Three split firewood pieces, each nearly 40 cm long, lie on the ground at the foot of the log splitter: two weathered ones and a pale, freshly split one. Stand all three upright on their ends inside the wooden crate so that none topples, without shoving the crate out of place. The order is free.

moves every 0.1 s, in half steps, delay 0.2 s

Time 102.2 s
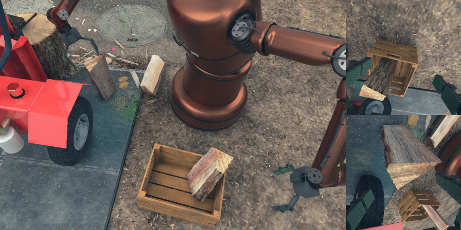C555 R396755515543588478580475555138e422654587 L622744334466593509474500403138e636612382

R494490486531528517500e491482483
R495492493529530516494e494486489
R497494497526532516500e494488489
R499498501523534513496
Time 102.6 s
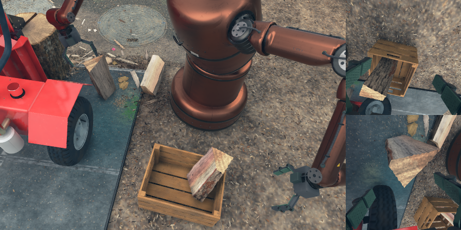C555 R395753512531595491590474536133e420652585 L622743334466593509474500403138e636612382

R502500507520536513500
R503504511519538512496
R505504513519540512500
R506506514516540512496
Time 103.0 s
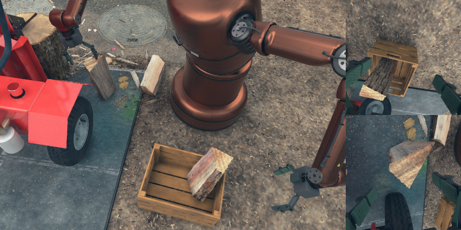C555 R394753512521598500597479512126e420650584 L622743334466593509474500403138e636612382

R506506517515540511500
R508508518513540512496
R508508518513542512500
R509508517515542511497
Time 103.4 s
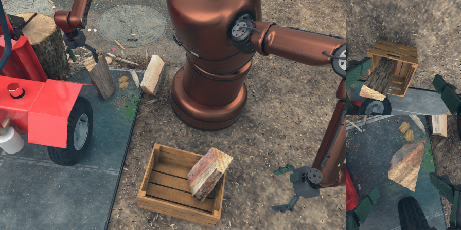C555 R395754515515599505598486485119e420649585 L622743334466593509474500403138e636612382

R508506515515540511500
R505504513513534509500
R505502510512526508500
R503500506507516504500
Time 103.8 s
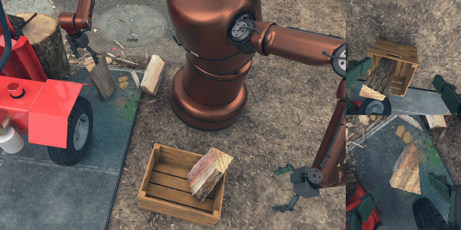C555 R397755518510599511592496460114e421650585 L622744334466593509474500403138e636612382

R501500501504508501500
hold
hold
hold
